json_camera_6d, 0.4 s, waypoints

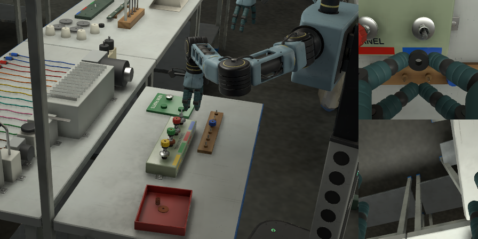R 262 -390 2231, -6 88 47, -48 39 -79, 112, tips 19 -66 131, 19 66 131, -19 66 131, -19 -66 131. L 46 -47 1912, -5 88 47, 22 -45 86, 15, tips 19 16 130, 19 -15 130, -19 -6 129, -19 7 129. Base. Camera 981, 6 -88 -47
{"right": {"position": [0.262, -0.390, 2.231], "rotation": [0.878, 0.268, -0.397, -0.476, 0.393, -0.787], "gripper": 0.112, "thumb": [0.019, -0.066, 0.131], "index": [0.019, 0.066, 0.131], "middle": [-0.019, 0.066, 0.131], "ring": [-0.019, -0.066, 0.131]}, "left": {"position": [0.046, -0.047, 1.912], "rotation": [-0.973, -0.151, 0.172, 0.223, -0.451, 0.864], "gripper": 0.015, "thumb": [0.019, 0.016, 0.130], "index": [0.019, -0.015, 0.130], "middle": [-0.019, -0.006, 0.129], "ring": [-0.019, 0.007, 0.129]}, "base": [0.000, 0.000, 0.000]}

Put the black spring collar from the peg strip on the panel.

{"right": {"position": [0.263, -0.390, 2.230], "rotation": [0.878, 0.269, -0.396, -0.476, 0.392, -0.787], "gripper": 0.112, "thumb": [0.019, -0.066, 0.131], "index": [0.019, 0.066, 0.131], "middle": [-0.019, 0.066, 0.131], "ring": [-0.019, -0.066, 0.131]}, "left": {"position": [0.028, -0.047, 1.924], "rotation": [-0.973, -0.156, 0.170, 0.223, -0.451, 0.864], "gripper": 0.001, "thumb": [0.019, 0.010, 0.129], "index": [0.019, -0.007, 0.127], "middle": [-0.019, -0.003, 0.127], "ring": [-0.019, 0.004, 0.127]}, "base": [0.000, 0.000, 0.000]}
